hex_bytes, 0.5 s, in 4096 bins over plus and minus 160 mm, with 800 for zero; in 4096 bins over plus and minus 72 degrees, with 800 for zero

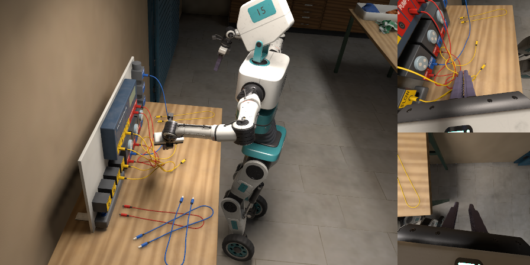R 179 1083 2198, -24 97 6, 26 0 97, 32. L -95 1098 1363, -13 81 57, 98 1 21, 4. Base. Camera 1274, 3 59 80, 100 -6 0

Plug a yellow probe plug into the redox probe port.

800800800800800800BFE771AAABC25E07C1B1FF27800800800
